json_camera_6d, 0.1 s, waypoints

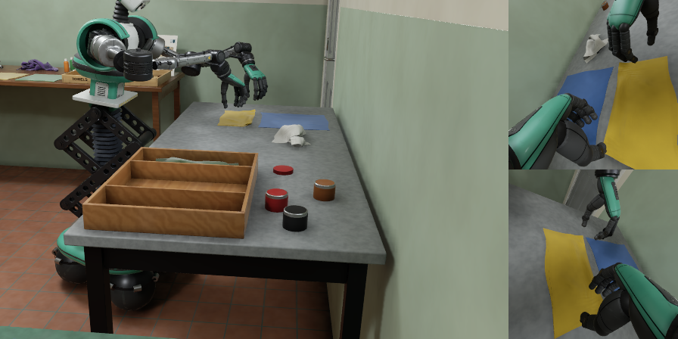R -93 -263 2062, -4 95 32, 71 -19 68, 42, tips 15 18 124, 21 75 125, 4 75 125, -12 76 121, -28 78 109. L -10 -321 2244, -5 95 31, -59 -28 76, 42, tips 15 -18 124, 21 -75 125, 4 -75 125, -12 -76 121, -28 -78 109. Base. Camera 1325, 3 -95 -32
{"right": {"position": [-0.093, -0.263, 2.062], "rotation": [-0.702, -0.252, 0.665, 0.711, -0.194, 0.676], "gripper": 0.042, "thumb": [0.015, 0.018, 0.124], "index": [0.021, 0.075, 0.125], "middle": [0.004, 0.075, 0.125], "ring": [-0.012, 0.076, 0.121], "little": [-0.028, 0.078, 0.109]}, "left": {"position": [-0.010, -0.321, 2.244], "rotation": [-0.803, 0.145, -0.578, -0.594, -0.276, 0.756], "gripper": 0.042, "thumb": [0.015, -0.018, 0.124], "index": [0.021, -0.075, 0.125], "middle": [0.004, -0.075, 0.125], "ring": [-0.012, -0.076, 0.121], "little": [-0.028, -0.078, 0.109]}, "base": [0.000, 0.000, 0.000]}

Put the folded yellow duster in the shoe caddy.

{"right": {"position": [-0.111, -0.269, 2.082], "rotation": [-0.878, -0.170, 0.448, 0.478, -0.269, 0.836], "gripper": 0.042, "thumb": [0.015, 0.018, 0.124], "index": [0.021, 0.075, 0.125], "middle": [0.004, 0.075, 0.125], "ring": [-0.012, 0.076, 0.121], "little": [-0.028, 0.078, 0.109]}, "left": {"position": [-0.013, -0.315, 2.227], "rotation": [-0.941, 0.078, -0.330, -0.338, -0.298, 0.893], "gripper": 0.042, "thumb": [0.015, -0.018, 0.124], "index": [0.021, -0.076, 0.125], "middle": [0.004, -0.076, 0.125], "ring": [-0.012, -0.076, 0.121], "little": [-0.028, -0.078, 0.109]}, "base": [0.000, 0.000, 0.000]}
